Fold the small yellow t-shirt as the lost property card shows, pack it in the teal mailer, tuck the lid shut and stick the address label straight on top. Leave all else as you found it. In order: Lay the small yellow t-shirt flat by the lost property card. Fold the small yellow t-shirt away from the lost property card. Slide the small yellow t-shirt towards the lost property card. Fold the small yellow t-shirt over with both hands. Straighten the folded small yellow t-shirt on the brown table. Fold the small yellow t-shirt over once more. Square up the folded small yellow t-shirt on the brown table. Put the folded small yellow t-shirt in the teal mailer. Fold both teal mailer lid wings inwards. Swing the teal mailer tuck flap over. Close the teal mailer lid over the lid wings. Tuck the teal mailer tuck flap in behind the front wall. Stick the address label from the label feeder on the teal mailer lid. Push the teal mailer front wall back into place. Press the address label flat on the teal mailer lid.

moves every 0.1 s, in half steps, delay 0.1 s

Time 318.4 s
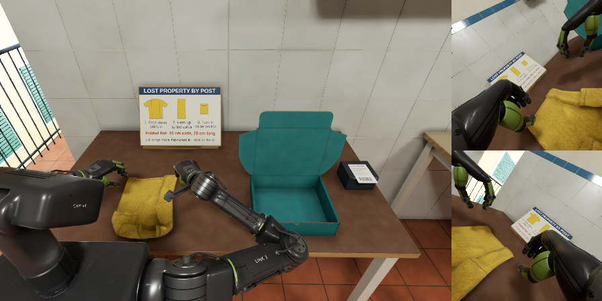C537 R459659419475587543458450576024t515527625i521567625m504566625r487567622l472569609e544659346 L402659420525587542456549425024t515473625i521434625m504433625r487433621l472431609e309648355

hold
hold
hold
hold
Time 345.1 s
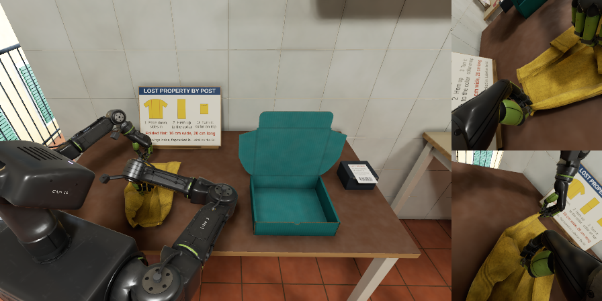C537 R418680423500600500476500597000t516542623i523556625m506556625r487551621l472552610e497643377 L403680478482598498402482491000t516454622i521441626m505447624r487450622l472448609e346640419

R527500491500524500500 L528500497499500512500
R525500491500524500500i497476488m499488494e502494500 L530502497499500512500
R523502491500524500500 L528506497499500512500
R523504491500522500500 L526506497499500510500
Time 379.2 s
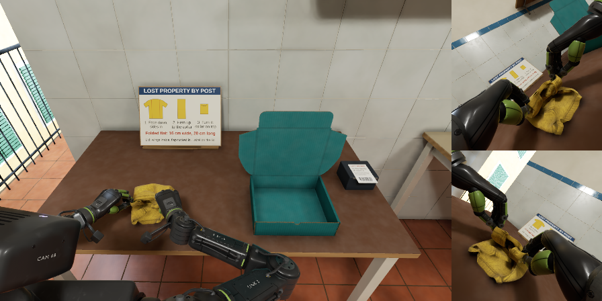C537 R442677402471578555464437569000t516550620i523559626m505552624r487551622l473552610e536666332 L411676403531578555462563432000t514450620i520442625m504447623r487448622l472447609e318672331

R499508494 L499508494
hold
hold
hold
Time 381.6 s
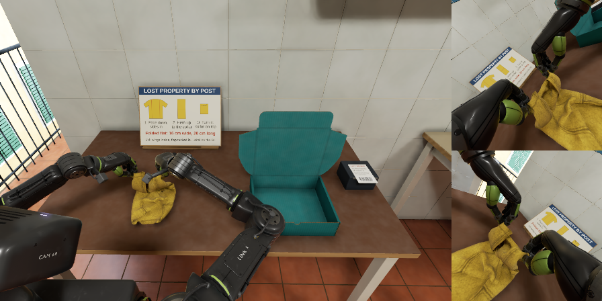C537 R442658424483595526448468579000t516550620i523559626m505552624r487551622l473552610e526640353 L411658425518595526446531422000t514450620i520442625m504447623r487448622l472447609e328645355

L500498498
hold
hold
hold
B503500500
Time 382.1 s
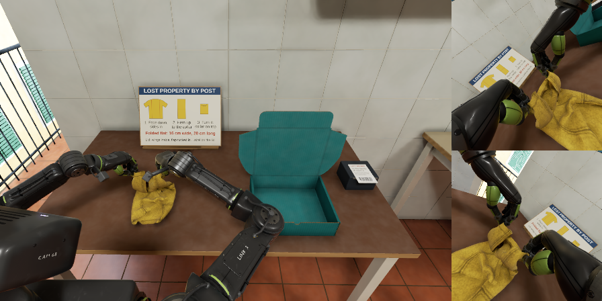C537 R442658425483595526448468579000t516550620i523559626m505553625r487551622l473552610e526639353 L411658425517595526446531422000t514450620i520442625m504447623r487448622l472447609e328645355

B512500500
B525500500
R499502506498500498500 B537500500
B546499500
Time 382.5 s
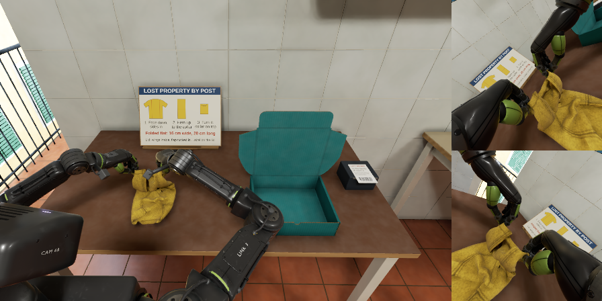C537 R442657428483595527448468579000t516550620i523559626m505552624r487551622l473552610e526640358 L411657429517595527446532422000t514450620i520442625m504447623r487448622l472447609e329645361

B548499500
B545500500
B537500499
B526500499
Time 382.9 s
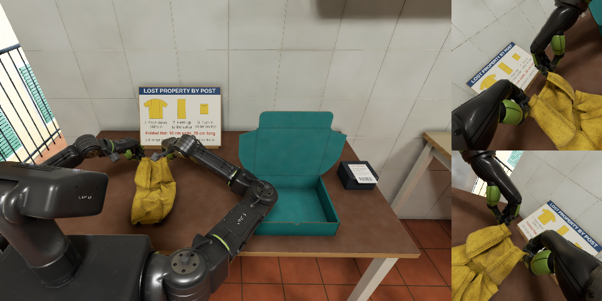C537 R443659451483595525448470580000t516550620i523559626m505553625r487551622l473552610e526639378 L412659451517595525446531422000t514450620i520442625m504447623r487448622l472447609e329645380

B512500500
hold
hold
hold
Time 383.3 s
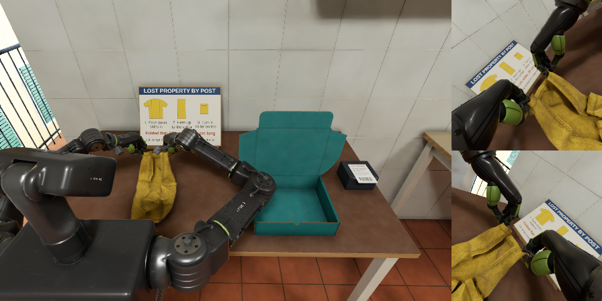C537 R443658456483595526448469580000t516550620i523559626m505553625r487551622l473552610e527639385 L412658457517595526446531422000t514450620i520442625m504447623r487448622l472447609e329645387

hold
hold
hold
hold
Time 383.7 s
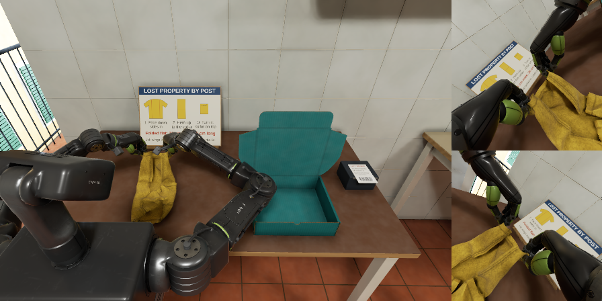C537 R443658456483595526448469580000t516550620i523559626m505553625r487551622l473552610e526639385 L412658457517595526446531422000t514450620i520442625m504447623r487448622l472447609e329645387

hold
hold
hold
hold
R499504510496500496500 L501502510496500502500
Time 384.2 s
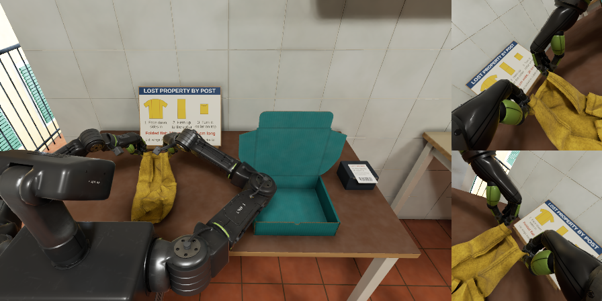C537 R443658456483595526448469580000t516550620i523559626m505552624r487551622l473552610e526639385 L412658457517595526446531422000t514450620i520442625m504447623r487448622l472447609e329645387

R498508522491498495500 L502508522491502507500
R498514532487498491500 L502514532487504510500
R496520539485498490500 L502520540483504512500
R497526543483496488500 L503524544481502512500
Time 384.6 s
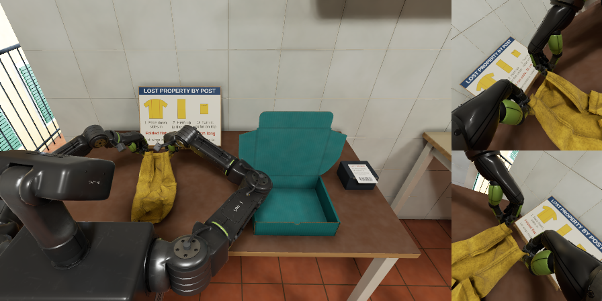C537 R443660460487597520446476581000t516551620i523559626m505553624r487551622l473552610e522638388 L412660461514597520444524421000t514450620i520442625m504447623r487448622l472447609e333643390

R497528543481496488500 L505526542481502512500
R497532541485498490500 L504530540485504512500
R496534537489498491500 L502532538491504509500
R498538534493498493500 L502536536495502507500
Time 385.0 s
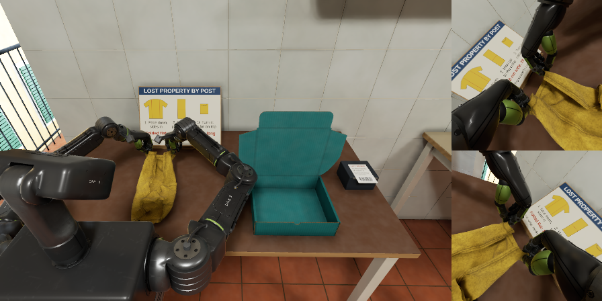C537 R442667470495600507443492581000t516551620i523559626m505553625r487551622l473552610e511636394 L412667470505600506440508420000t514450620i520442625m504447623r487448622l472447609e344640395

R498540532493498495500 L504538534495500507500
R499542530493498495500 L503542530493500507500
R499542528493500495500 L503542528494500505500
R498540522495500494500 L502540522494500505500
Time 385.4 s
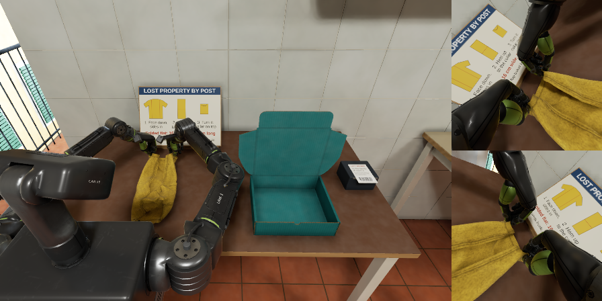C537 R442676477499600500441500581000t516551620i523559626m505553625r487551622l473552610e501638397 L412676477500600500439500421000t514450620i520442625m504447623r487448622l472447609e354641398

R498536516496500496500 L502536516496500504500
R497528510498500496500 L501526512498500504500
R499520506 L501520508498500502500
R500508502500500498500
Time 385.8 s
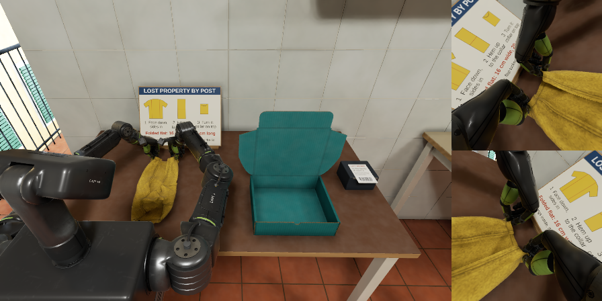C537 R442684481502600496441505580000t516551620i523559626m505553625r487551622l473552610e493640399 L413684482497600496439495421000t514450620i520442625m504447623r487448622l472447609e362642399

L500502498
hold
hold
R500498498
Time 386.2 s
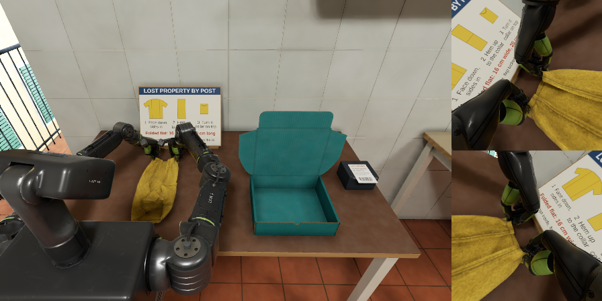C537 R442685482503600496441505580000t516551620i523559626m505553625r487551622l473552610e491640399 L413686482497600496439495421000t514450620i520442625m504447623r487448622l472447609e364642400

hold
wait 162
R500500498
R500504498
R500508498
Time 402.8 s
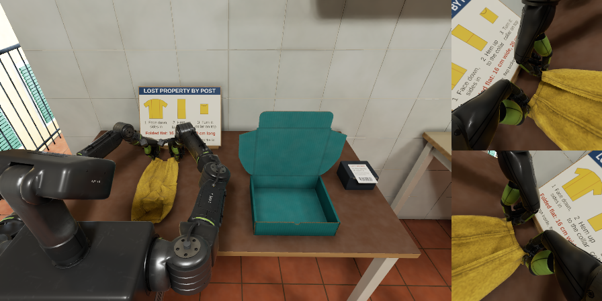C537 R442686482503600496441505580000t516551620i523559626m505554625r487551622l473552610e491640399 L413686482497600496439495421000t514450620i520442625m504447623r487448622l472447609e364642400

R500508498
R500504500t503519489i496480492m499493496r500502500l499502500
R500500502t501499500i497492497m499501499r500507500l499508500
R500498504t500478504i499506499m499512500r500514500l499517500
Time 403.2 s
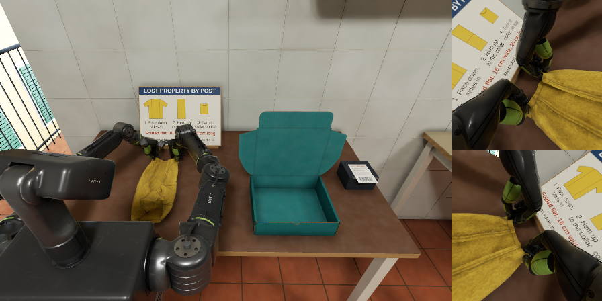C537 R442687482503600496441505580000t515551620i522559626m505554625r487551622l473553610e490641399 L413686482497600496439495421000t514450620i520442625m504447623r487448622l472447609e364642400

R499496506t502481505i501501499m500507500r500509500l500509500
R500494504t502472504i500511500m500515500r500512500l501509500
R500494502t500486501m500508500r500508500l501506499
Rt500493500i500507500
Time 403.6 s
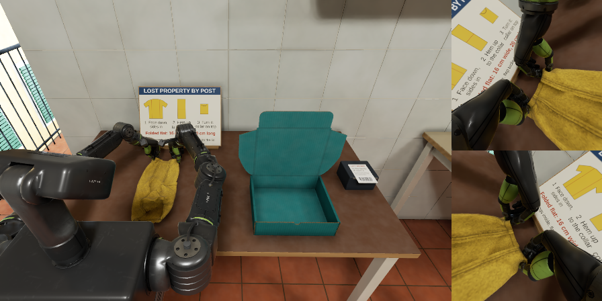C537 R442687484503600496441505580013t515534624i521562625m504563625r487562622l472565610e488640399 L413686482497600496439495421000t514450620i520442625m504447623r487448622l472447609e364642400

Rt499500500
Rm500499500
Rt500501500i500499500
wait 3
R501498494
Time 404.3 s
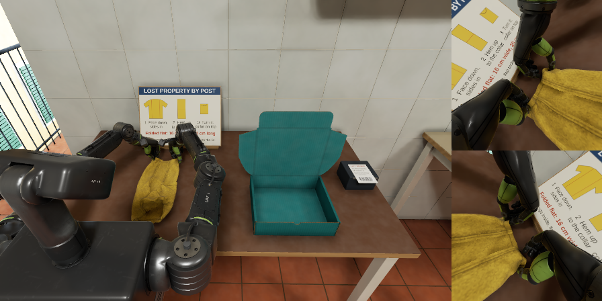C537 R442687484503600496441505580030t515524625i521569625m504569625r487570622l473571609e487640399 L413686482497600496439495421000t514450620i520442625m504447623r487448622l472447609e364642400

hold
R502498496
hold
hold
